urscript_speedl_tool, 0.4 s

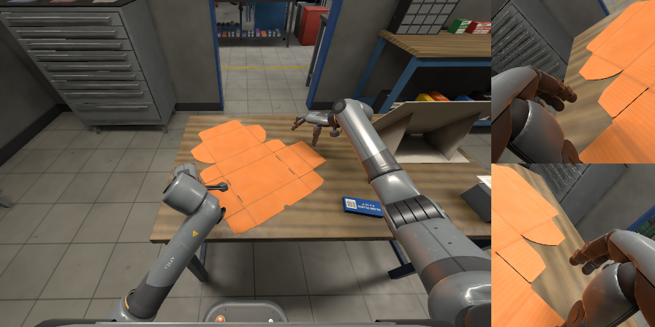R 250 506 616, -14 97 18, -65 -23 72, 92, tips 17 -7 124, 29 101 125, 6 101 125, -17 101 121. L -168 509 357, -7 98 19, 36 21 -91, 92, tips 17 8 123, 28 -100 125, 6 -101 125, -17 -101 121. Base. Head 0 49. Camera 1392, 0 75 67, 100 0 0

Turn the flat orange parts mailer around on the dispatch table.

speedl(in_tool([-0.001, 0.000, 0.001, 0.00, 0.00, 0.00]), a=5) # right
rq_move(11) # right
set_thumb([0.000, 0.000, 0.000]) # right
set_index([0.000, 0.000, 0.000]) # right
set_middle([0.000, 0.000, 0.000]) # right
set_ring([0.000, 0.000, 0.000]) # right
speedl(in_tool([0.000, 0.000, 0.000, 0.00, 0.00, 0.00]), a=5) # left
rq_move(11) # left
set_thumb([0.000, 0.000, 0.000]) # left
set_index([0.000, 0.000, 0.000]) # left
set_middle([0.000, 0.000, 0.000]) # left
set_ring([0.000, 0.000, 0.000]) # left
set_base([-0.001, 0.000, 0.003])
set_head([0.00, 0.00])
